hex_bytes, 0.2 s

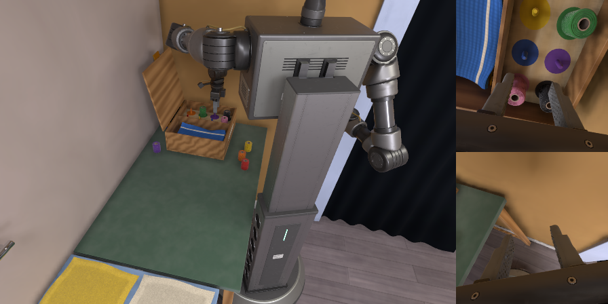R 452 781 1185, -24 72 66, 93 -2 36, 50. L -17 810 1297, 0 100 0, 17 0 99, 49. Base. Camera 969, 4 65 76, 100 -6 0

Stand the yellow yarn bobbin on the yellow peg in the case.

8008008008008008008C363E6DF7FF80B7FC81A8E4800800800
